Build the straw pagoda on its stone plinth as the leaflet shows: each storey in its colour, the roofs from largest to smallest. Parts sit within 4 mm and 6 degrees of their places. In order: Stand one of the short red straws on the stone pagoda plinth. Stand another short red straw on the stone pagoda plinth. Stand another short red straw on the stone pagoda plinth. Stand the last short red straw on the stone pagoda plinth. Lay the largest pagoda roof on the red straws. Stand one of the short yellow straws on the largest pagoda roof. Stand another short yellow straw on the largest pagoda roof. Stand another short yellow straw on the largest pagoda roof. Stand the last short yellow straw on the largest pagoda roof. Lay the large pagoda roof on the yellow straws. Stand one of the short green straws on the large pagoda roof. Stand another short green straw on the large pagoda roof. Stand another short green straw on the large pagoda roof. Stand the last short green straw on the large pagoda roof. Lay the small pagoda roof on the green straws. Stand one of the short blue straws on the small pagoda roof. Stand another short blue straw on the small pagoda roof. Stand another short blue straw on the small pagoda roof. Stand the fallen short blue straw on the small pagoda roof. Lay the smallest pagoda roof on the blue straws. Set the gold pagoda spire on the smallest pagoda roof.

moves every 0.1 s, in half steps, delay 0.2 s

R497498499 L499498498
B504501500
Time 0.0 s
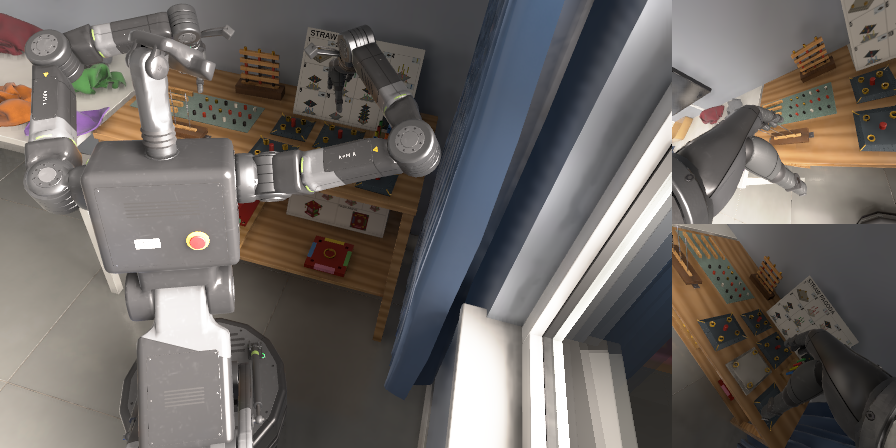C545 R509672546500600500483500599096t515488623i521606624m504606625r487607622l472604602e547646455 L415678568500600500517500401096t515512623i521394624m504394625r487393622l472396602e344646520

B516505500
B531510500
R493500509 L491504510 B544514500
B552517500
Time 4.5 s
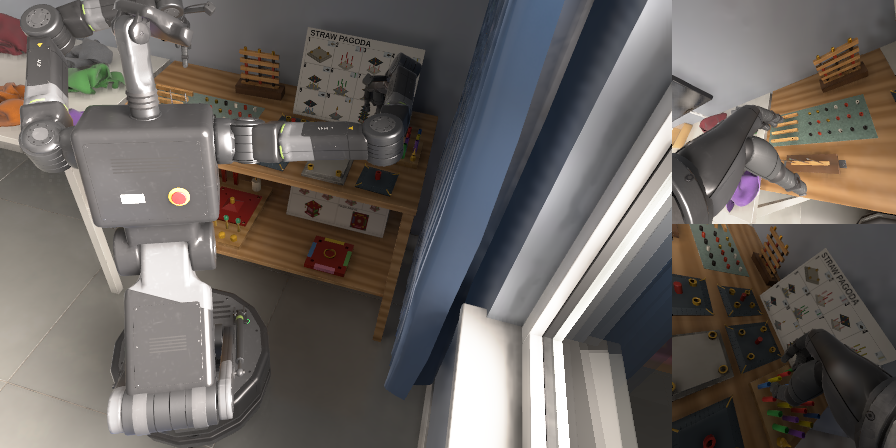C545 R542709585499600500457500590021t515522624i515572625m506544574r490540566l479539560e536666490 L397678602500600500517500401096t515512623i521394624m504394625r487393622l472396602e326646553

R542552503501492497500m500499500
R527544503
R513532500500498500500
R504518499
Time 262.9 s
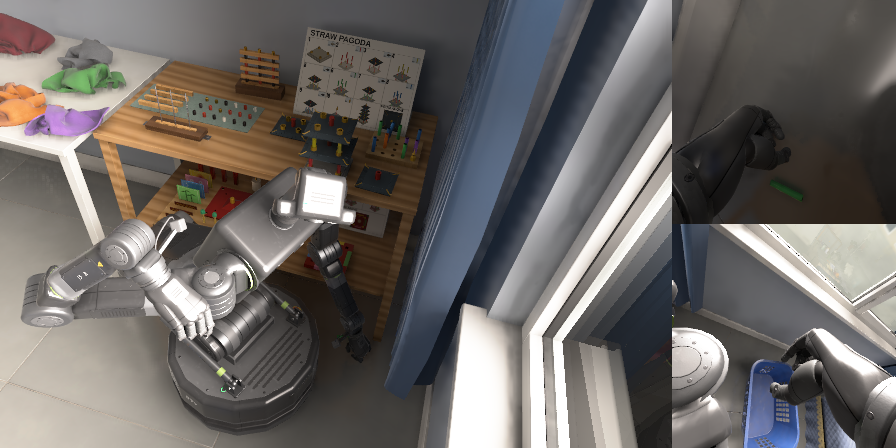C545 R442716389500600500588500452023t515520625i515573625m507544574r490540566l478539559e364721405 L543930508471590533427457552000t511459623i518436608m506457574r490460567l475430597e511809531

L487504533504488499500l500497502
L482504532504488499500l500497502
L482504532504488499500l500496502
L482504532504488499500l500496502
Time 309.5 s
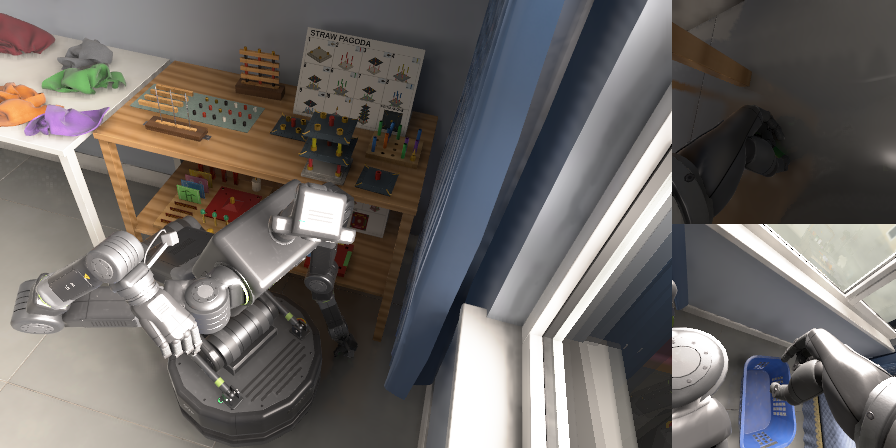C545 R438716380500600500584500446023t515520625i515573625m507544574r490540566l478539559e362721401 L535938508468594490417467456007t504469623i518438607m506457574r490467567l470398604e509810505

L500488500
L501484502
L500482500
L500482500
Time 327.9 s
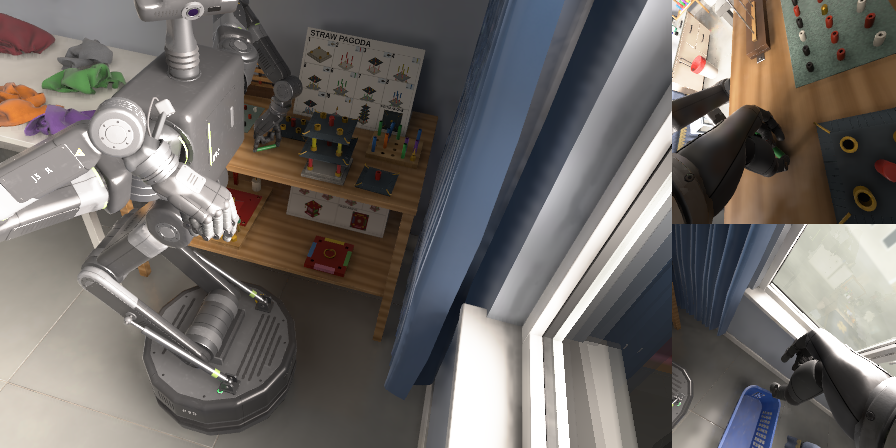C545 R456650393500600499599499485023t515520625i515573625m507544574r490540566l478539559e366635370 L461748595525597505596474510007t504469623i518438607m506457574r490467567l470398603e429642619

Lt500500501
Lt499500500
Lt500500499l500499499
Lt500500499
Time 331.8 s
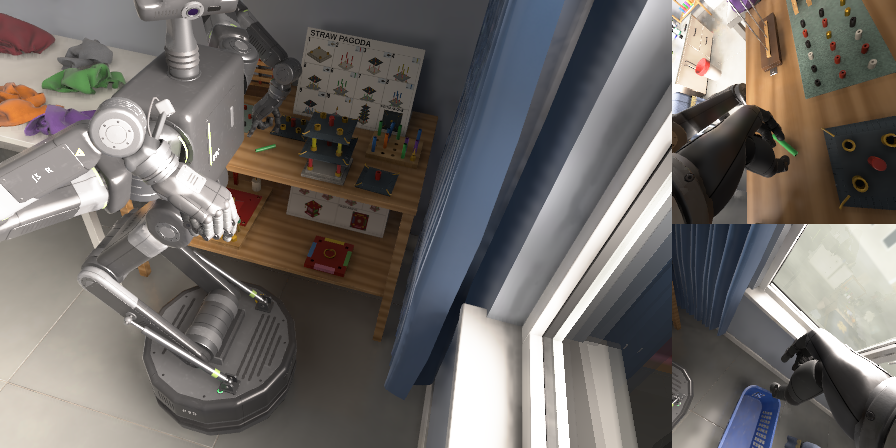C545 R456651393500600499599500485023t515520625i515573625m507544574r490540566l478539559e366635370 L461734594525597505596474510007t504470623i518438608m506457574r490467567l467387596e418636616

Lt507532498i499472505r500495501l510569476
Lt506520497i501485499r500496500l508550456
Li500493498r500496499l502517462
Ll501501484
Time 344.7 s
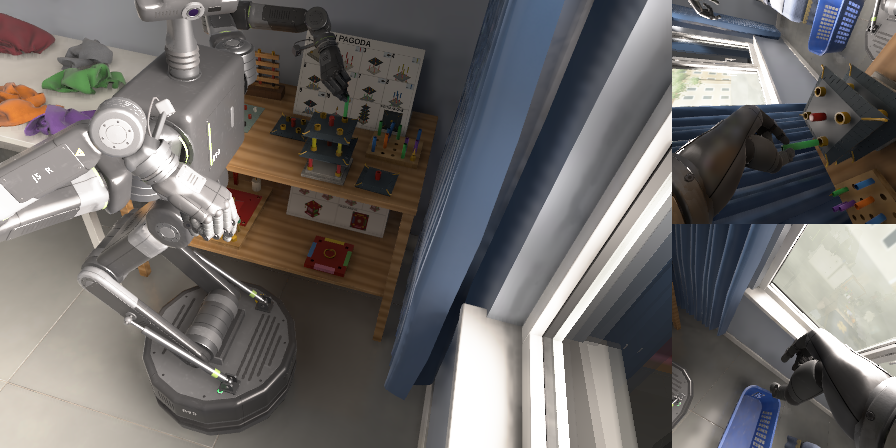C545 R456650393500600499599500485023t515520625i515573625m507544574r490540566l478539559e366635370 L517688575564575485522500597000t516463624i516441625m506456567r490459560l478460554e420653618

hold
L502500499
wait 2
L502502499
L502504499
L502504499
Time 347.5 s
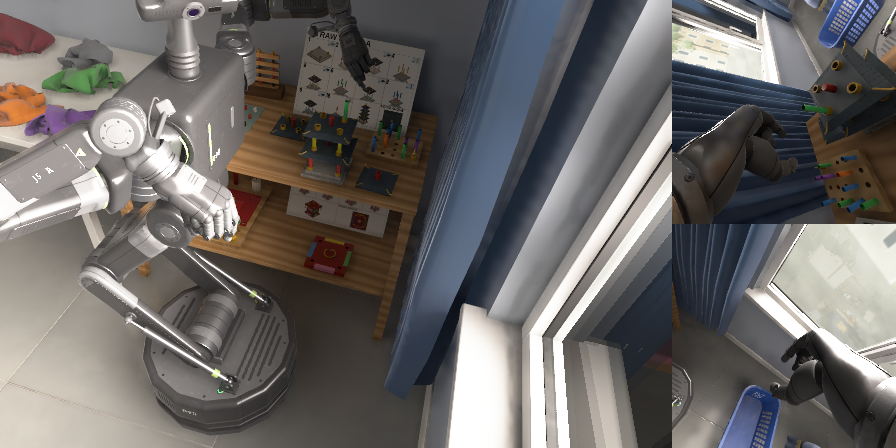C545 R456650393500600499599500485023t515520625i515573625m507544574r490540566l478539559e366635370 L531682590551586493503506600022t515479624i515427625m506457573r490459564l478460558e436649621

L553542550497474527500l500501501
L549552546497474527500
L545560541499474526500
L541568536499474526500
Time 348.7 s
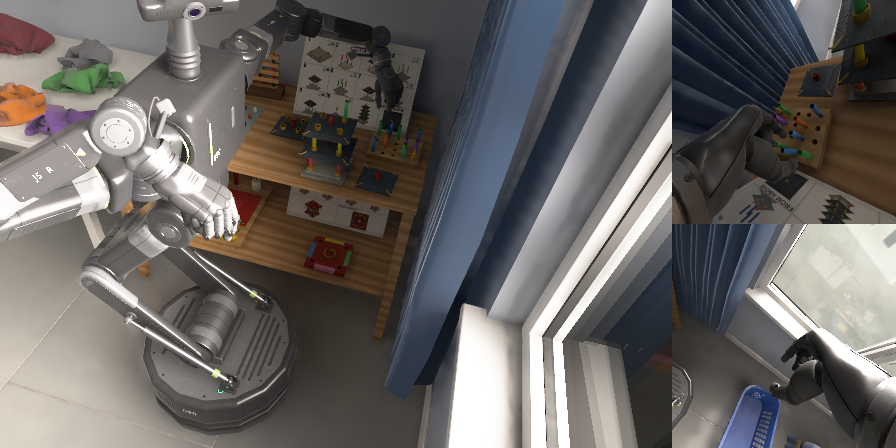C545 R456650393500600499599499485023t515520625i515573625m507544574r490540566l478539559e366635370 L553721613502600500452501588022t515479624i515427625m506457574r490460566l478461559e473653617

L501502497
hold
hold
hold
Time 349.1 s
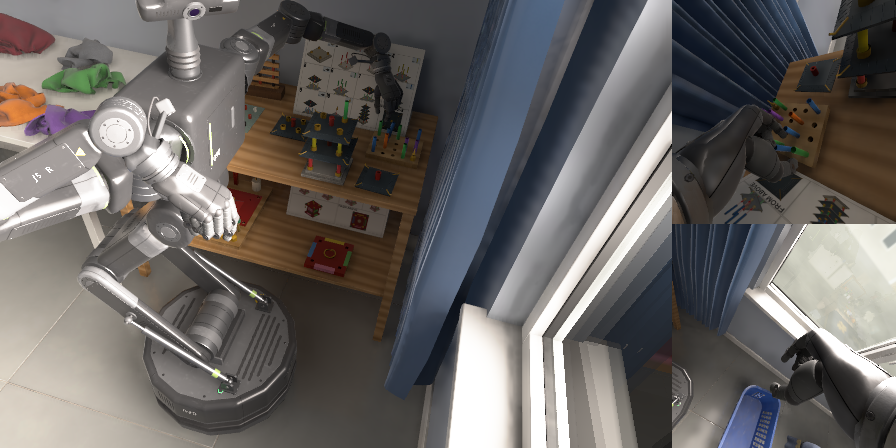C545 R456650393500600499599499485023t515520625i515573625m507544574r490540566l478539559e366636370 L553725614500600500450500587022t515479624i515427625m506457574r490460566l478461559e474654616

hold
hold
L503498497
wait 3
L501520497t500496500i500504500
L501538497501498502500
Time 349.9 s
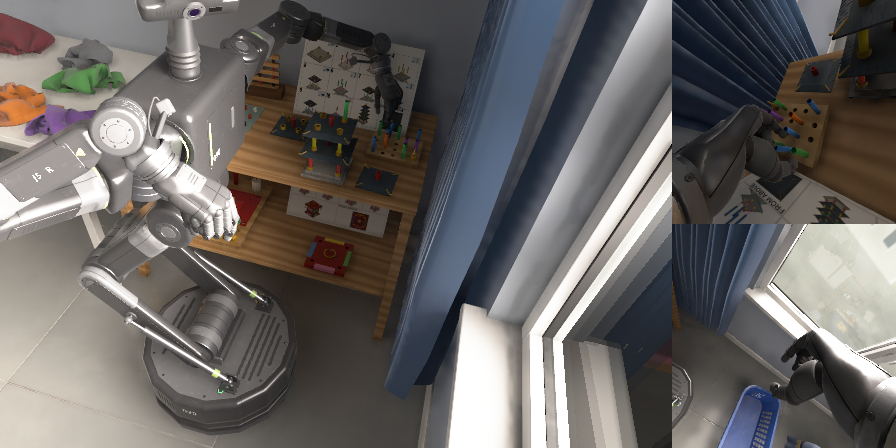C545 R456650393500600499599500485023t515520625i515573625m507544574r490540566l478539559e366635370 L553725613500600500450500587022t515479624i515427625m506457574r490460566l478461559e474654616

L501538497t500496500i500504500
L502526499t500497500i500504500
L501512497t500497500i500504500
Lt500497500i500504500
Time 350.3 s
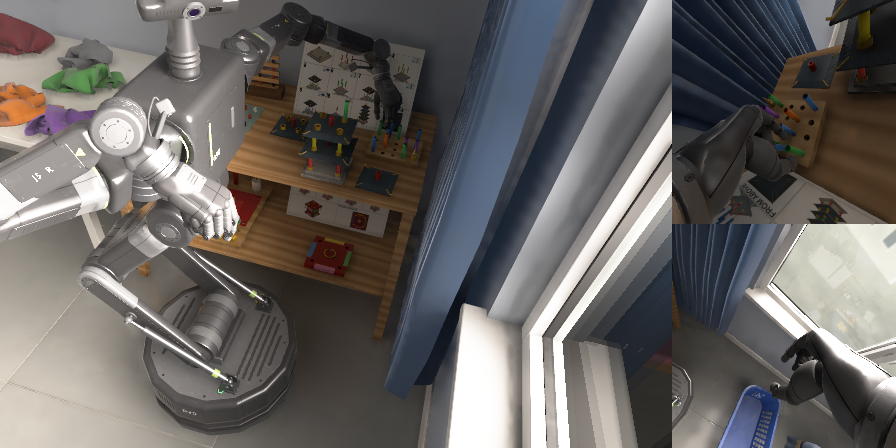C545 R456650393500600499599499485023t515520625i515573625m507544574r490540566l478539559e366635370 L553731613499600500450499586017t515476624i515430625m506457574r490460566l478461559e476656616

Lt500497500i500505500
Lt500497500i500505500
Lt500496500i500505500
Li500505500
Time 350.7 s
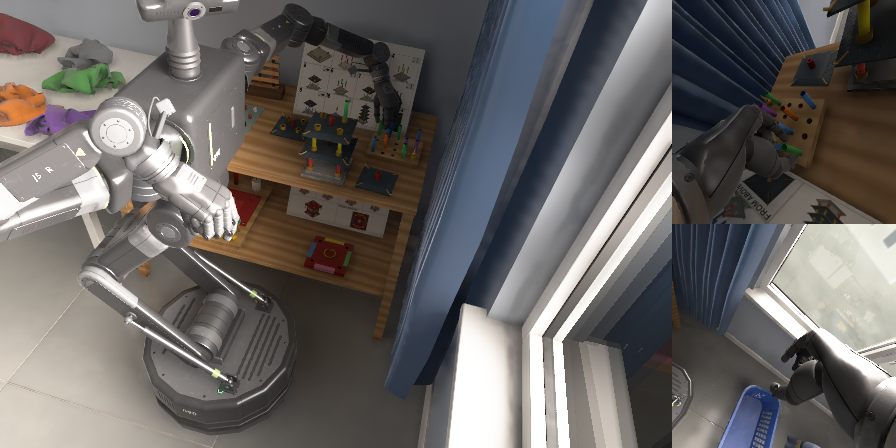C545 R456650393500600499599499485023t515520625i515573625m507544574r490540566l478539559e366635370 L553733613499600500450499586012t515472624i515435625m506457574r490460566l478461559e476656615

Lt500496500i501505500
Lt500496500i501505500
Li501505500
Lt499500500i500503500
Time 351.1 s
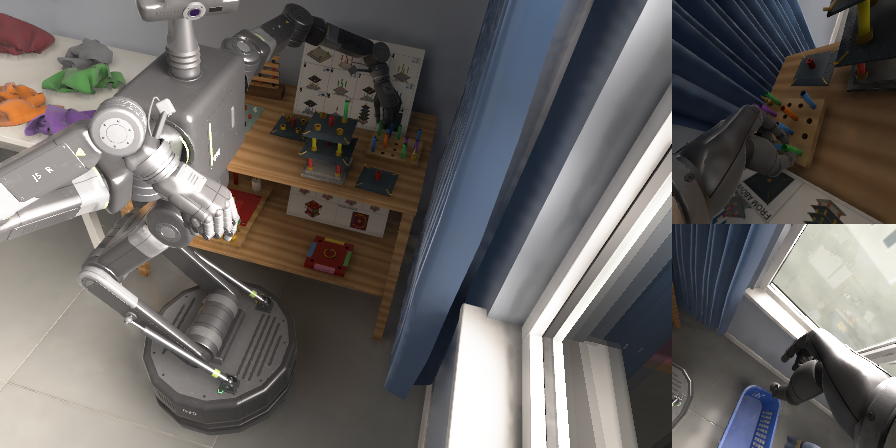C545 R456650393500600499599499485023t515520625i515573625m507544574r490540566l478539559e366635370 L553733613499600500450499586004t515468624i516441626m506457574r490460566l478461559e476656615

Lt500496499i500505498m500500499r500500499
Lm500500497r500500497l501500498
L502490499t501492498i501505498
L502472499m500500497r500500497l501500497
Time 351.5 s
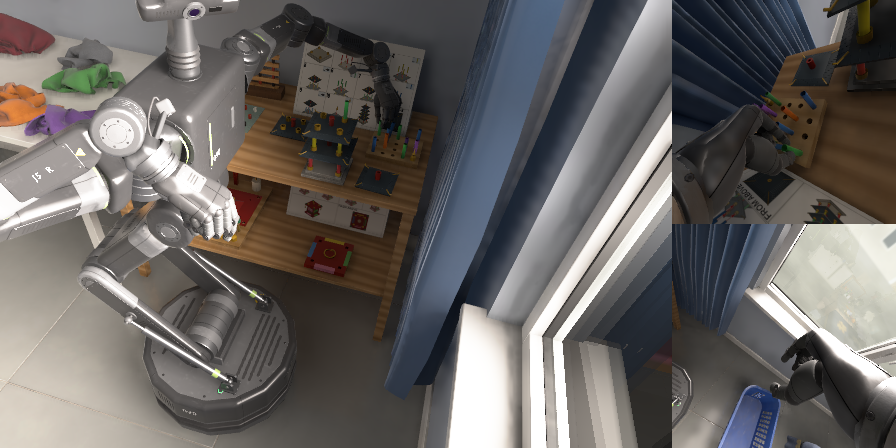C545 R456650393500600499599499485023t515520625i515573625m507544574r490540566l478539559e366635370 L553733613499600500450499586002t515468625i516444626m506457574r490460565l478461559e476656615

L501446497500502500500m500500497r500500497
L501420497500506500500i501506498m500500497l500500498
L499402496500508500500m500500497r500499498l500499498
L495392491500512500500m500500497
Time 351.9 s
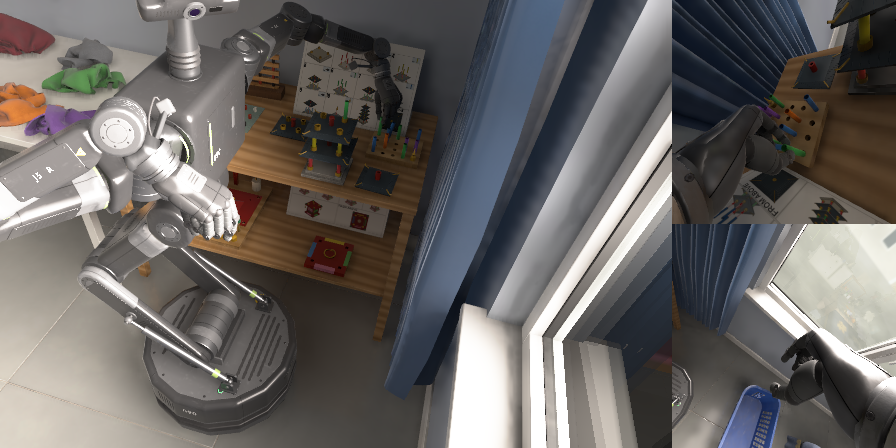C545 R456650393500600499599500485023t515520625i515573625m507544574r490540566l478539559e366635370 L553727613500600500450499587001t515466624i516444625m506456570r490460562l479461556e475655616

L485388482500514500500i501507498r500499498l500499498
L474390471498514501500t501492498m500499498
L462398461499516503500r499499498
L452406452501518502500
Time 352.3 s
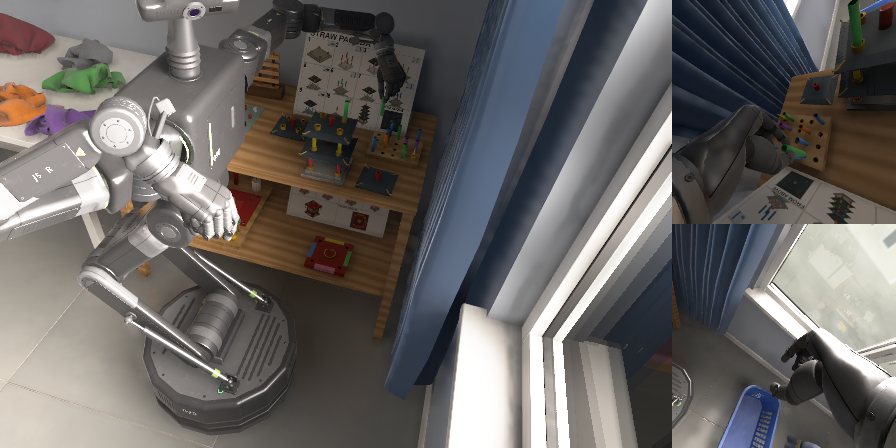C545 R456650393500600499599500485023t515520625i515573625m507544574r490540566l478539559e366635370 L551706612500600500457500590001t515466624i516444625m506456567r490459560l479460554e471651618

L445418444501518502500i501508498m500500499l500499499
Re496500501 L437426436500518500500e457502510
L431438430498518501500
L428448427498518501500
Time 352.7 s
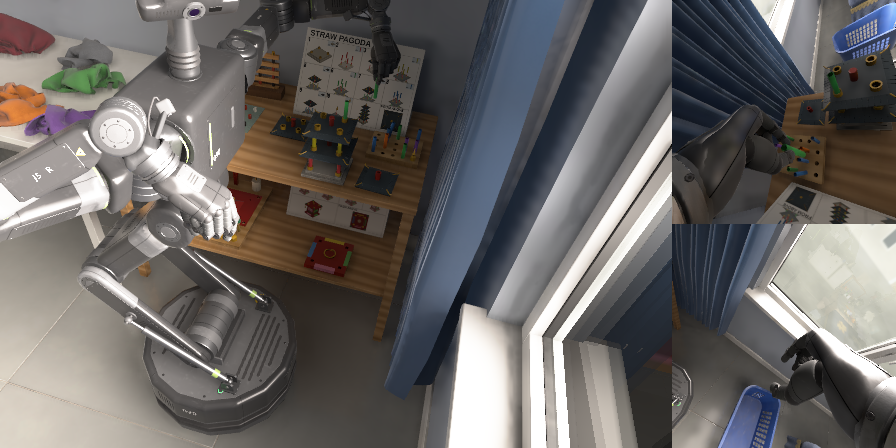C545 R456650393500600499599500485023t515520625i515573625m507544574r490540566l478539559e366635370 L542686603500600501468499595001t515466624i516444626m506455565r490458558l478459553e463649620

L424460424499518503500
L423468420499518503500
L422478418499518503500
L420488417498518501500
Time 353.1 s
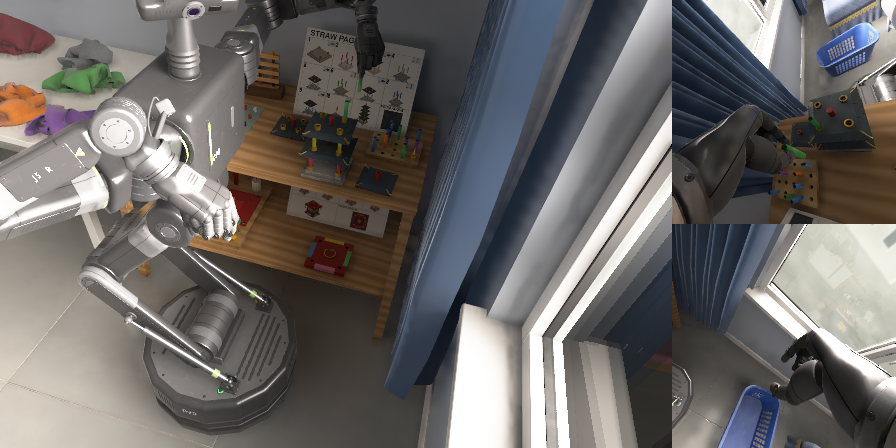C545 R456650393500600499599500485023t515520625i515573625m507544574r490540566l478539559e366635370 L526675588500600501481499598001t515466624i516444626m506455565r490458558l478458552e454649621

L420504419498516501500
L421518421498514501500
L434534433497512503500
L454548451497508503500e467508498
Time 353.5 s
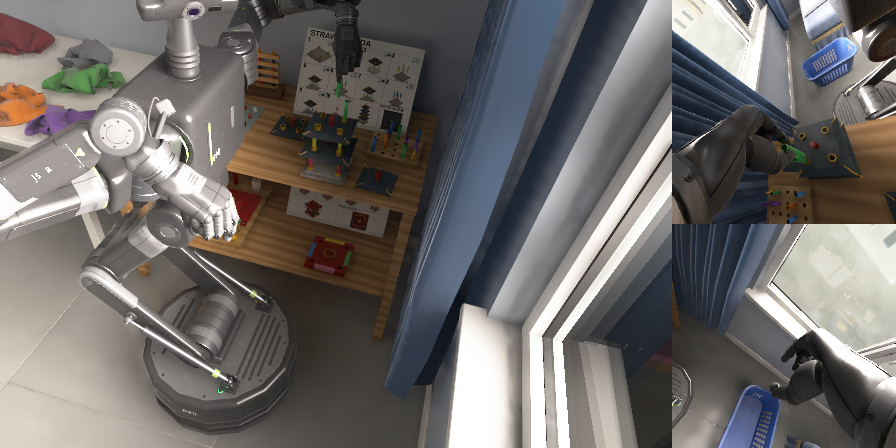C545 R456650393500600499599500485023t515520625i515573625m507544574r490540566l478539559e366635370 L509673572501600502493499600001t515466624i516444626m506455565r490458558l478458552e445650622

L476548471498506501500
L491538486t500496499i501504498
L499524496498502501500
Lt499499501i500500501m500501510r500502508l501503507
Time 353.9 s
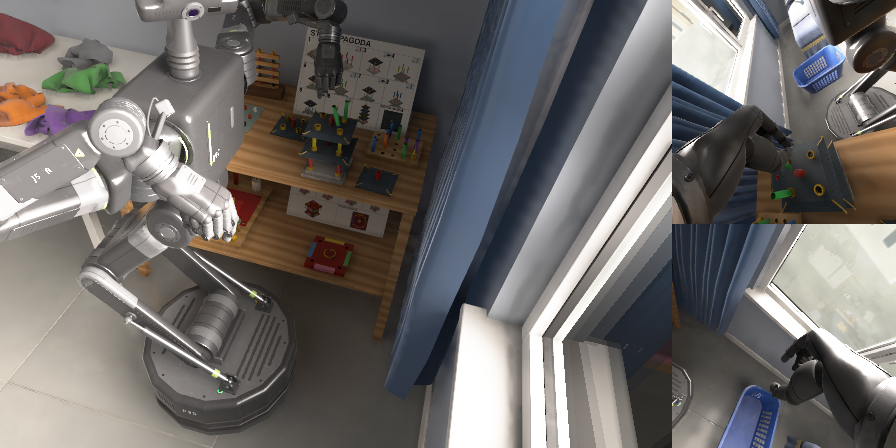C545 R456651393500600499599499485023t515520625i515573625m507544574r490540566l478539559e366635370 L499681561500600501499499600000t516461623i517449625m506455565r490458558l478458552e438651621

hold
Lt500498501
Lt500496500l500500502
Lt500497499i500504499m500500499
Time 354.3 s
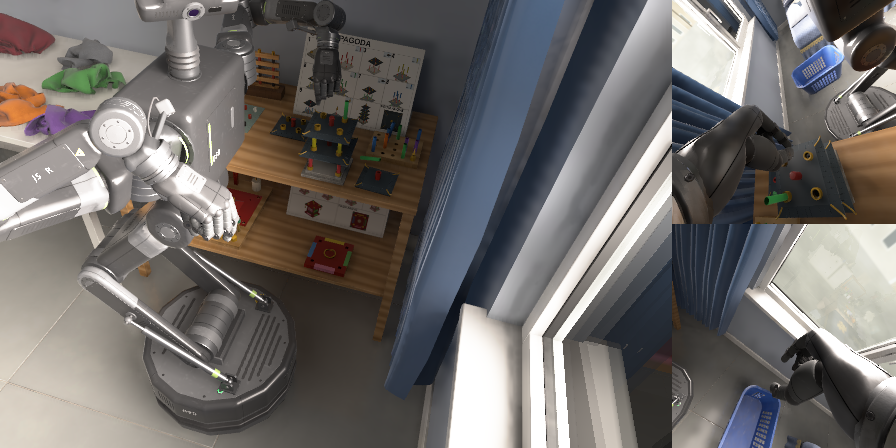C545 R456650393500600499599499485023t515520625i515573625m507544574r490540566l478539559e366635370 L498684561500600500500500600000t515461624i517448626m506457572r490460564l479461558e437651621

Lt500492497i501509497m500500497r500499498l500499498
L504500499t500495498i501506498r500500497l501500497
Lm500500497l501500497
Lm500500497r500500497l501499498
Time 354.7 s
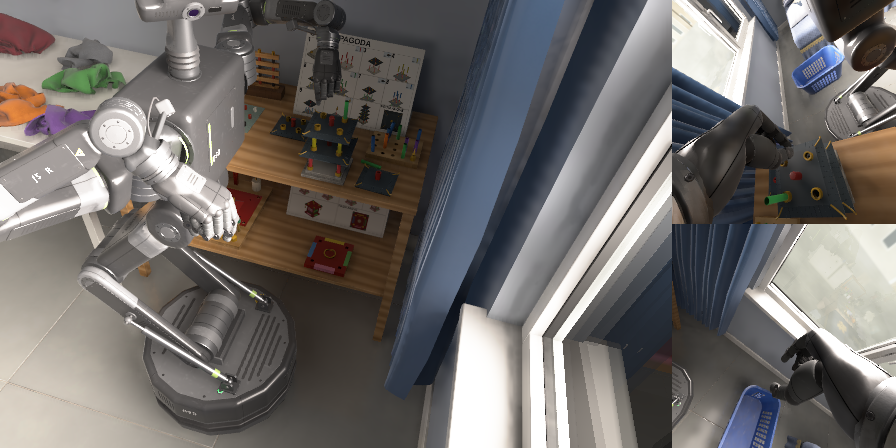C545 R456650393500600499599499485023t515520625i515573625m507544574r490540566l478539559e366635370 L498684561500600500500500600000t515460624i517449626m506457573r490460565l478461559e437651621

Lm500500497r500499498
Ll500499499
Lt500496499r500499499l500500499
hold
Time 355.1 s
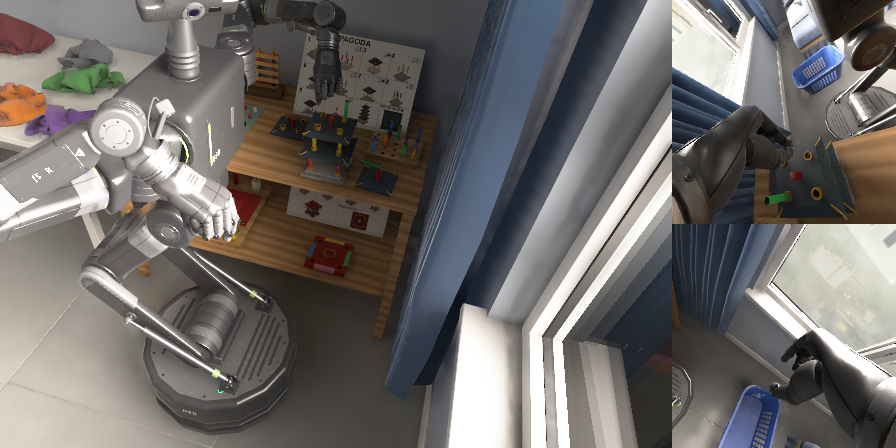C545 R456650393500600499599499485023t515520625i515573625m507544574r490540566l478539559e366635370 L498684561500600500500500600000t515460624i517449625m506456569r490460561l479460556e437651621

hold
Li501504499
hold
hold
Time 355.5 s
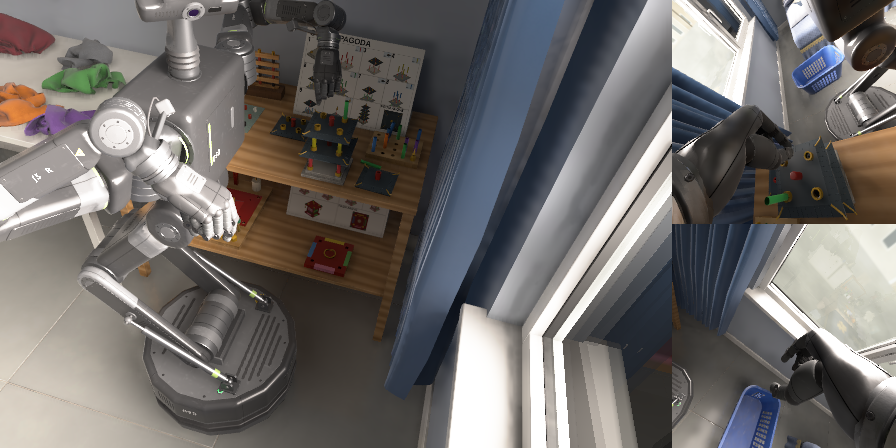C545 R456650393500600499599499485023t515520625i515573625m507544574r490540566l478539559e366635370 L498684561500600500500500600000t515460624i517449625m506456569r490459561l478460555e437651621

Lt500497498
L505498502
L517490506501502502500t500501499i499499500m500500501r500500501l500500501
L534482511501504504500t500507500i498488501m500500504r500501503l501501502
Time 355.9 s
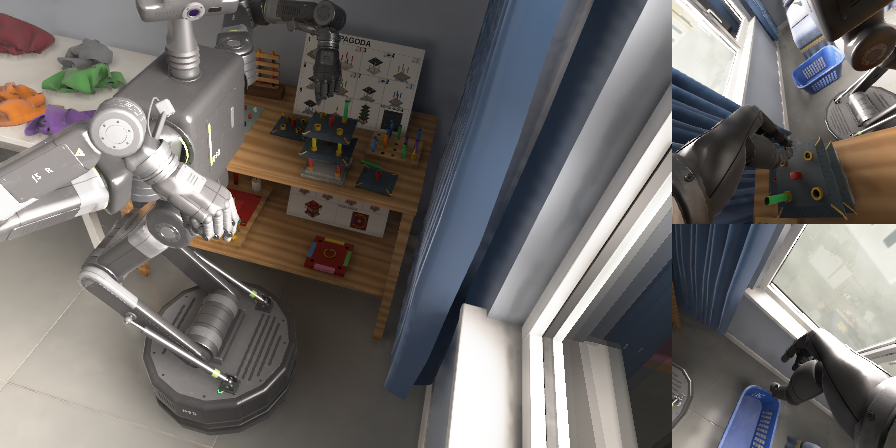C545 R456650393500600499599499485023t515520625i515573625m507544574r490540566l478539559e366635370 L498684561500600500500500600000t515460624i517449626m506456569r490459561l478460555e437651621

L556478519502508506500t500510500i498483501m500500506r500502504l501502503
L576478525502510506500i498486500l501501503
L593490527501512508500r500500502l500500502
L600504528502514510500
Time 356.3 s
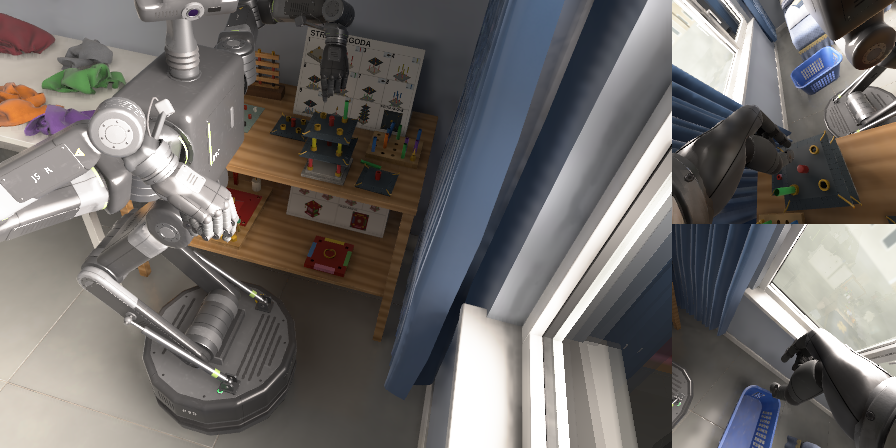C545 R456650393500600499599499485023t515520625i515573625m507544574r490540566l478539559e366635370 L504682564498600501503499600002t515466624i516442627m506457572r490460563l479461557e445650622

L603524529504518509500i500499500r500499501l500499501
L599542529504520509500
L586566525504520511500
L568584521504518511500
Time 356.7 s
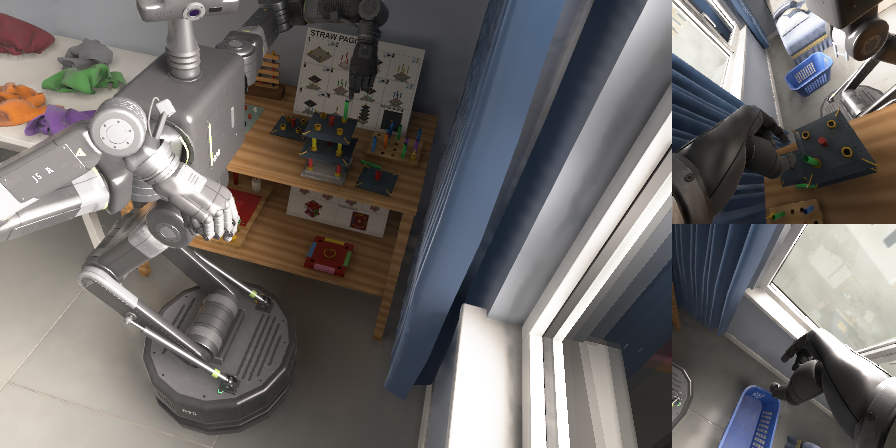C545 R456650393500600499599499485023t515520625i515573625m507544574r490540566l478539559e366635370 L524682570492600502513499599011t515471624i515435626m506456575r490460565l479461559e466650619

L546596519504518509500
L529604515504518509500e546518474
L514606510504518509500e542516476
L506604504503516507500t500499501
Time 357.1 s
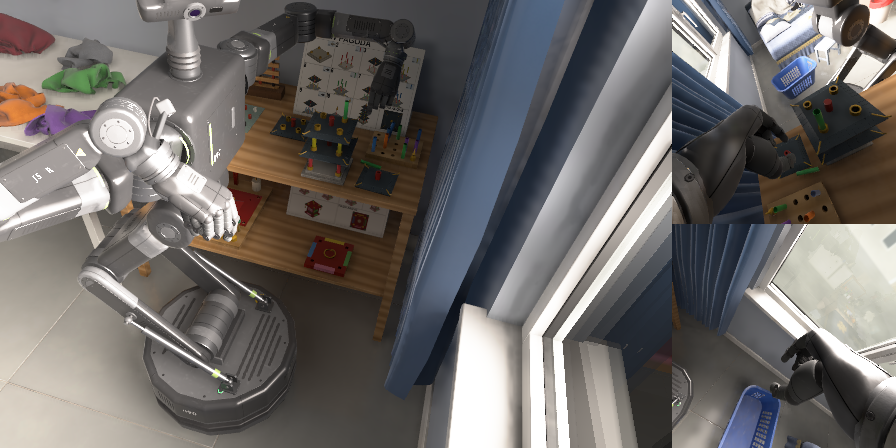C545 R456650393500600499599499485023t515520625i515573625m507544574r490540566l478539559e366636370 L538698575484599505527499596011t515471624i515435626m506456575r490460566l479461560e483653612

L496600501503514507500
L494592500502512506500
L494576502501508504500
L496562501501504502500
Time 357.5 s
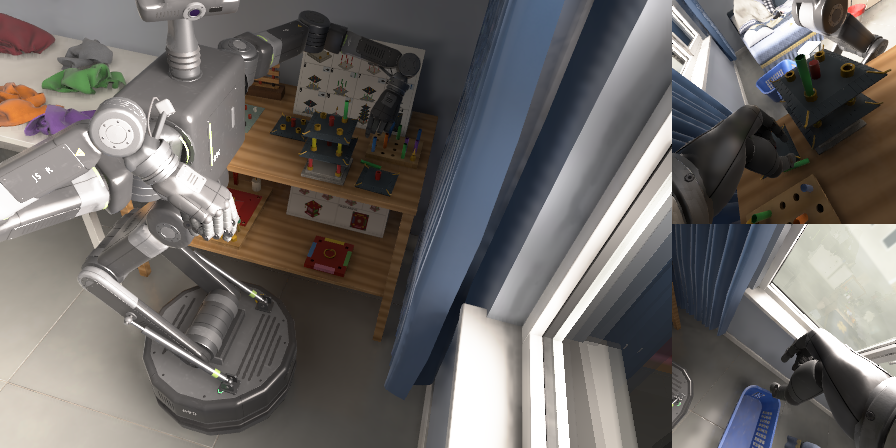C545 R456650393500600499599499485023t515520625i515573625m507544574r490540566l478539559e366636370 L539720577478597509538500592010t515471625i515435626m506456575r490460566l479461560e491657608

L498542501
L500528500
L502512499
hold
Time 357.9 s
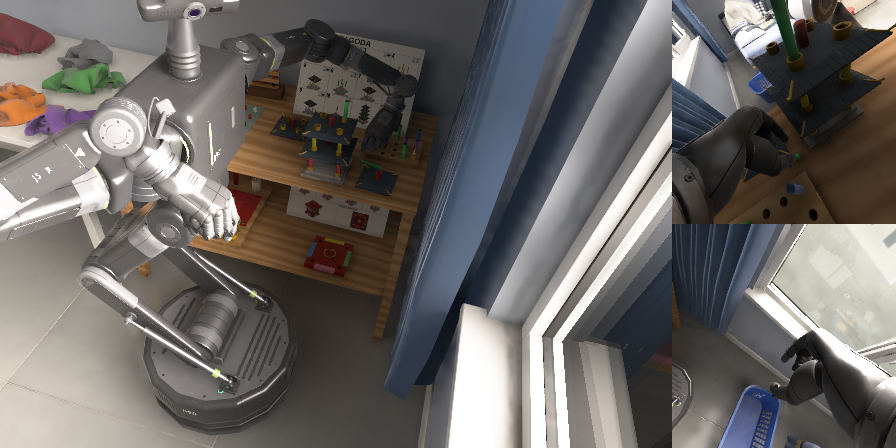C545 R456650393500600499599499485023t515520625i515573625m507544574r490540566l478539559e366635370 L538734577476597511542500591010t515470625i515435626m506456575r490460566l479461560e494662605

hold
L502500499
L502514499
L501530497
L501540497501498502500
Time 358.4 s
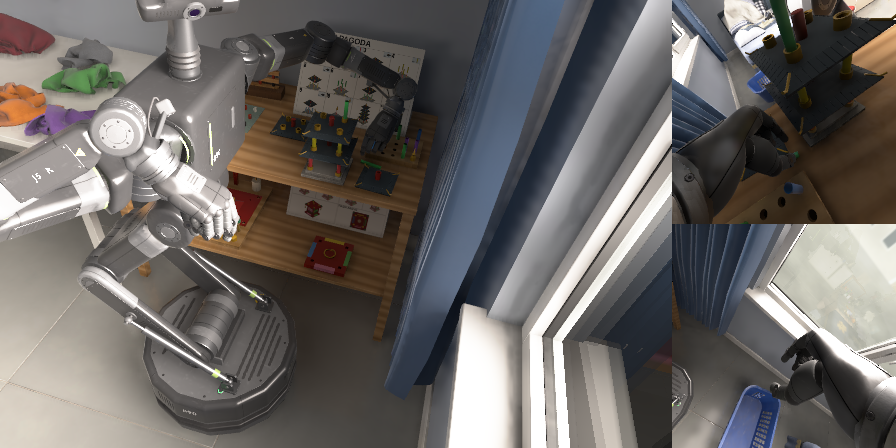C545 R456650393500600499599500485023t515520625i515573625m507544574r490540566l478539559e366635370 L538736577477597511542500591010t515470625i515435626m506456575r490460566l479461560e494663605

L501540497
L502532499
L502524499
L502514499
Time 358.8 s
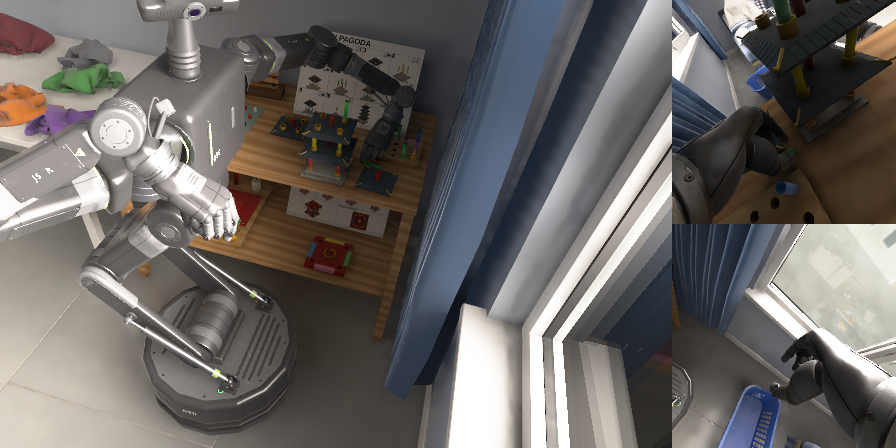C545 R456650393500600499599500485023t515520625i515573625m507544574r490540566l478539559e366635370 L538743577476596511541500591010t515470625i515435626m506456575r490460566l479461560e495666603

L502508499
hold
hold
Lt500496500i500503500
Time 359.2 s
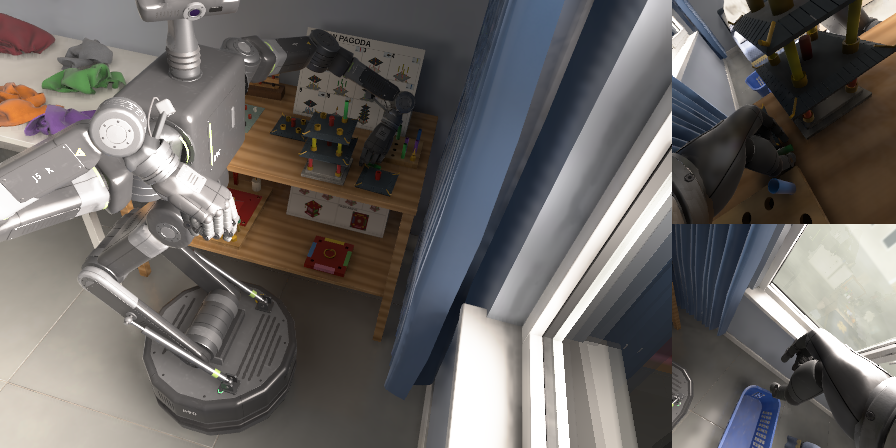C545 R456650393500600499599499485023t515520625i515573625m507544574r490540566l478539559e366635370 L538747577476596511541500591010t515470625i515435626m506456575r490460566l479461560e496668601

Lt500494500i501505500
Lt500493500i501506500
Lt500493500i501506500
Lt499493499i500505500
Lt500496499i500502499
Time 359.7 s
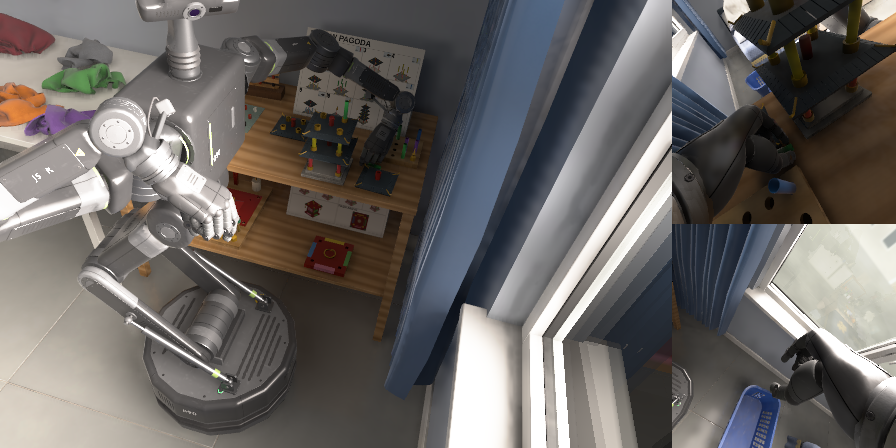C545 R456650393500600499599499485023t515520625i515573625m507544574r490540566l478539559e366635370 L538747577476596511541500591003t516466625i516439626m506456575r490460566l479461560e496668602

Lt500494498i501506498m500500499l500500499
Lt500492497i501509497m500500497r500500497l500500497
Ll501500497
Lt500491497i501509497m500500497r500500497
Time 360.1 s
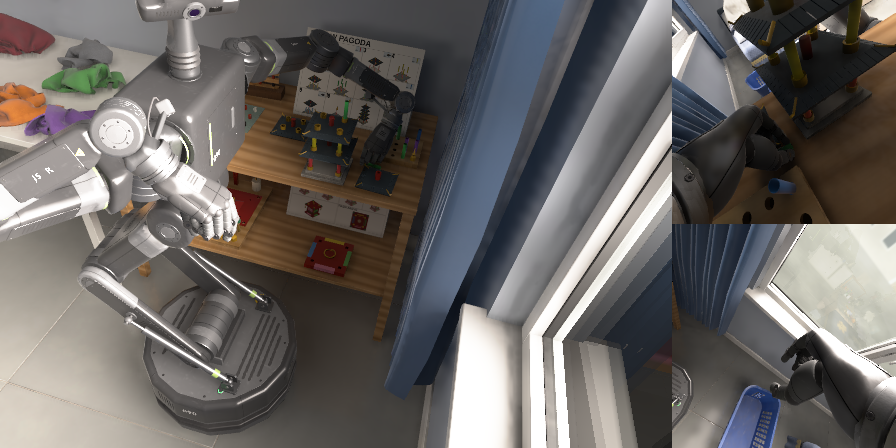C545 R456650393500600499599499485023t515520625i515573625m507544574r490540566l478539559e366635370 L538747577476596511541500591000t515464625i516441626m506456575r490460566l479461559e496668602

L503500501m500500497r500500497l501499498
Lm500500497l500500498
hold
Lm500500497r500500497l500500498
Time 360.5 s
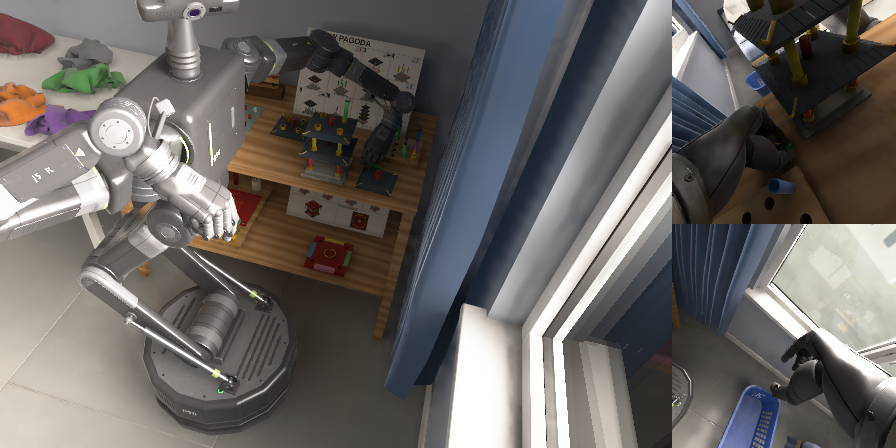C545 R456650393500600499599499485023t515520625i515573625m507544574r490540566l478539559e366635370 L538747577476596511541500591000t515463625i516442626m506456571r490460562l479460556e496668601

hold
hold
Lm500500497r500499499l500499499
hold
L500500500
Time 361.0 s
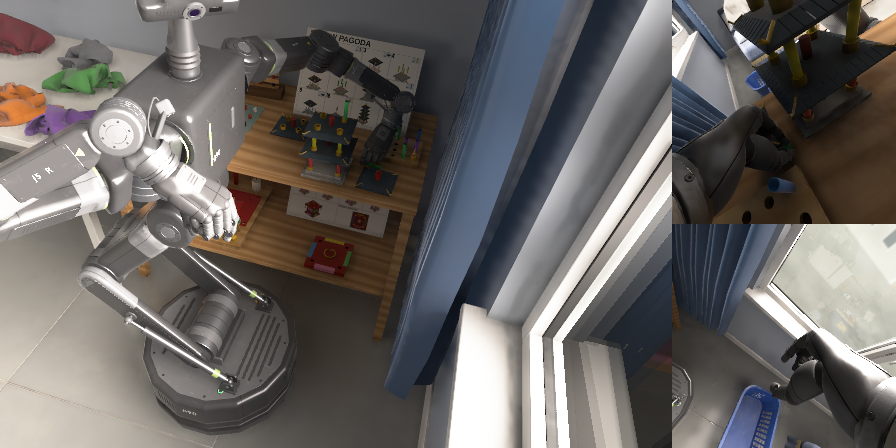C545 R456650393500600499599499485023t515520625i515573625m507544574r490540566l478539559e366635370 L538747577476596511541500591000t515463625i516442626m507456567r490460559l479460553e496668601

Lr499499499
hold
hold
L503498501
L503494501
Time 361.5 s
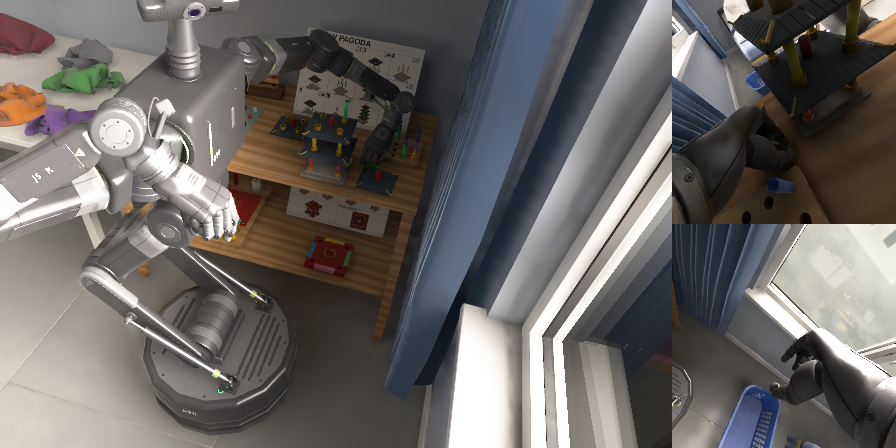C545 R456650393500600499599499485023t515520625i515573625m507544574r490540566l478539559e366635370 L538747577476596511541500591000t515463625i516442626m507456565r490458558l478459553e496668602

L502490499
L499486498
L500482500
L502480499
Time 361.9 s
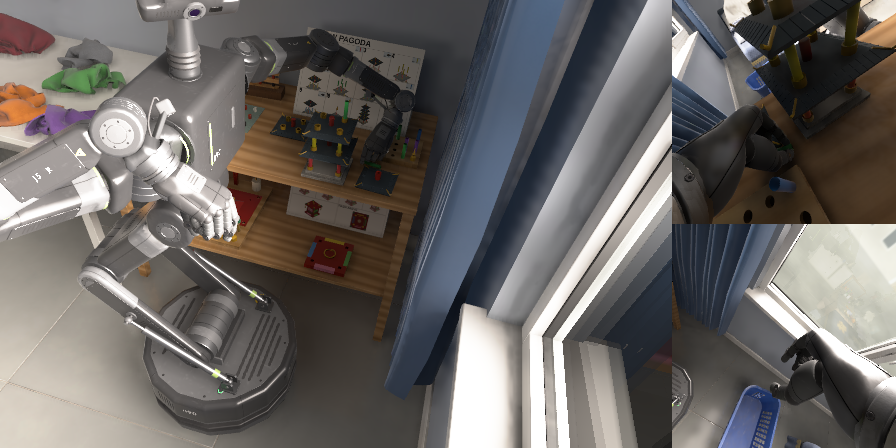C545 R456650393500600499599500485023t515520625i515573625m507544574r490540566l478539559e366635370 L538746577476596511541500591000t515463625i516442626m507456565r490458558l478459553e496668602

L502480499e500484504
L501482497
L502488499
hold
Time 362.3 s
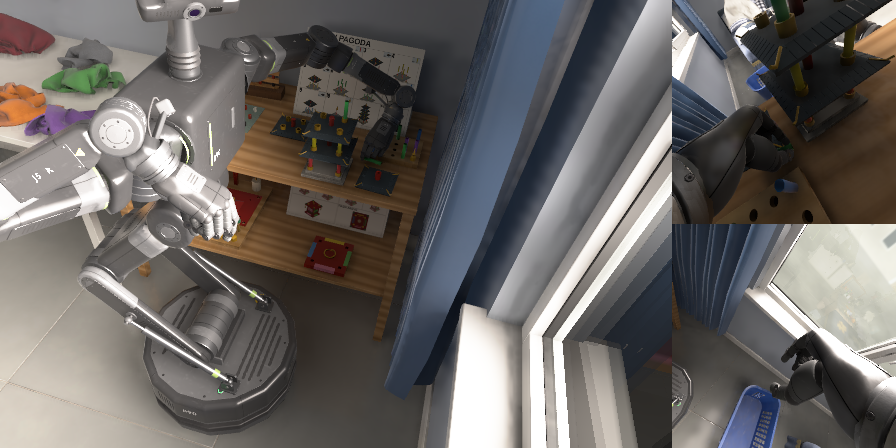C545 R456650393500600499599499485023t515520625i515573625m507544574r490540566l478539559e366636370 L538742578476596511541500591000t515463625i516442626m507456565r490458558l478459553e495665603

hold
hold
L513472495
L523444493
L526432501t502492498
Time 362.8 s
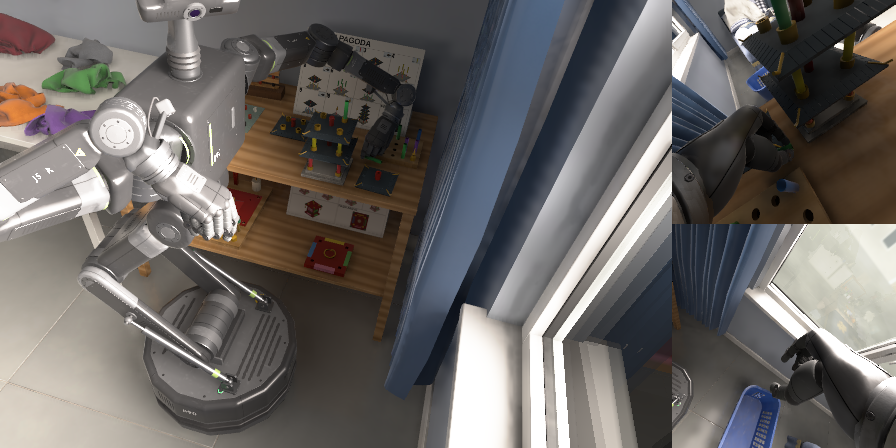C545 R456650393500600499599500485023t515520625i515573625m507544574r490540566l478539559e366636370 L538741578476596511541500591000t515463625i516442626m507456565r490458558l478459553e495664603

L518440514
L510448533
L503454548
L489464562
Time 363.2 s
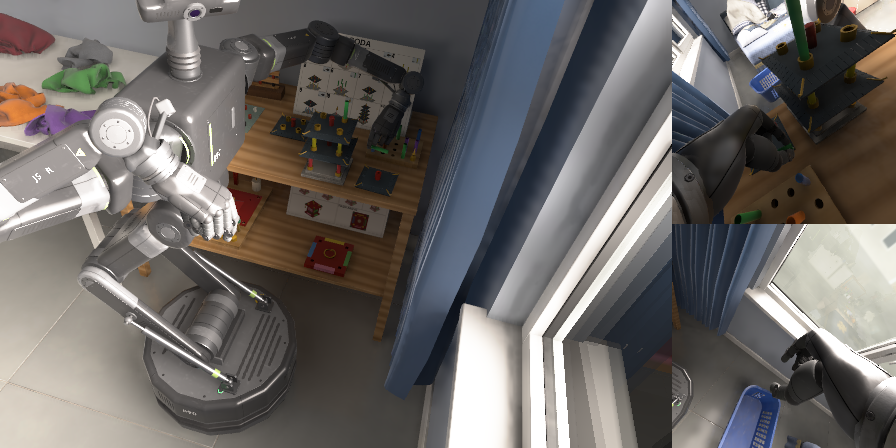C545 R456650393500600499599500485023t515520625i515573625m507544574r490540566l478539559e366636370 L542729578476597511541500591000t515464625i516442626m507456565r490458558l478459553e496661603

L477472569
L462482576500496500500
L451488579502492499500
L435494576503486501500
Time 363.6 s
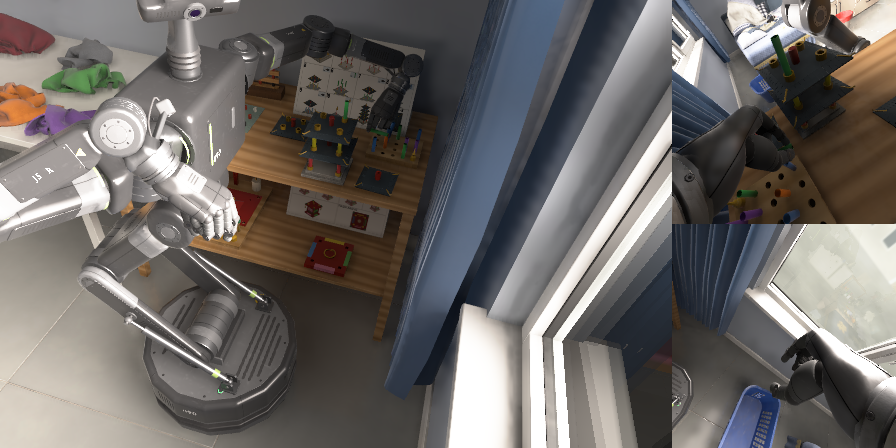C545 R456650393500600499599500485023t515520625i515573625m507544574r490540566l478539559e366636370 L540721590476597510541500591000t516464625i516442626m507456565r490458558l478459553e492659606

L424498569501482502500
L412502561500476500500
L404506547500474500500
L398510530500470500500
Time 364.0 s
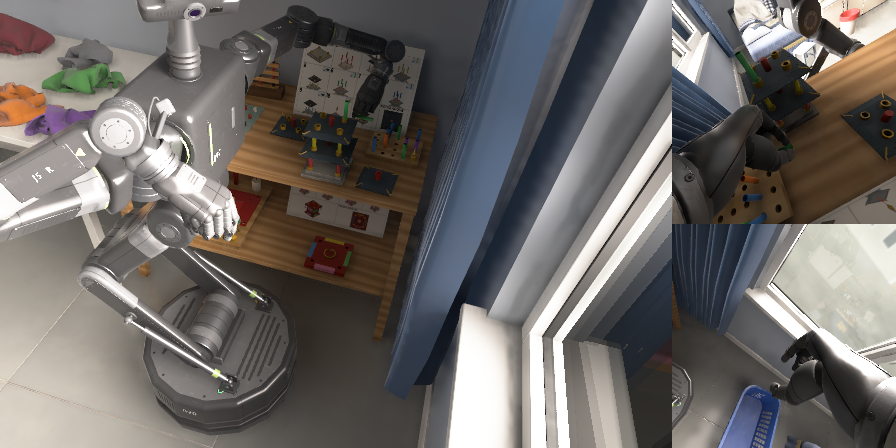C545 R456650393500600499599500485023t515520625i515573625m507544574r490540566l478539559e366636370 L527720606475596509532500595000t516464625i516442626m507456565r490458558l478459553e479655614

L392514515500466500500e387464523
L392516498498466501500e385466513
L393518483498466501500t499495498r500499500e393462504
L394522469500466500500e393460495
